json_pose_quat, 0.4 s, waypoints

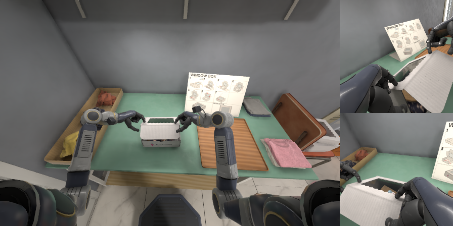R 466 -38 197, -17 68 -72, 99 12 -12, 29, tips 15 16 124, 15 78 126, 7 43 74, -10 41 65, -22 40 59. L 489 166 171, -10 -51 -86, -85 50 -19, 29, tips 16 -17 124, 15 -78 125, 6 -43 74, -10 -40 66, -21 -40 59. Base. Head 0 49. Camera 112 1 707, 66 0 -75, 0 -100 0
{"right": {"position": [0.466, -0.038, 0.197], "rotation": [0.316, -0.631, -0.678, -0.204], "gripper": 0.029, "thumb": [0.015, 0.016, 0.124], "index": [0.015, 0.078, 0.126], "middle": [0.007, 0.043, 0.074], "ring": [-0.010, 0.041, 0.065], "little": [-0.022, 0.040, 0.059]}, "left": {"position": [0.489, 0.166, 0.171], "rotation": [0.172, 0.458, -0.848, 0.205], "gripper": 0.029, "thumb": [0.016, -0.017, 0.124], "index": [0.015, -0.078, 0.125], "middle": [0.006, -0.043, 0.074], "ring": [-0.010, -0.040, 0.066], "little": [-0.021, -0.040, 0.059]}, "base": [0.000, 0.000, 0.000], "head": [0.001, 0.849]}

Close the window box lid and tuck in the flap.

{"right": {"position": [0.458, -0.036, 0.185], "rotation": [0.287, -0.631, -0.682, -0.232], "thumb": [0.015, 0.016, 0.125], "index": [0.015, 0.077, 0.125], "little": [-0.022, 0.040, 0.060]}, "left": {"position": [0.487, 0.166, 0.177], "rotation": [0.178, 0.446, -0.859, 0.177], "gripper": 0.028, "index": [0.015, -0.077, 0.125], "middle": [0.006, -0.044, 0.074]}, "base": [0.001, 0.000, 0.001]}
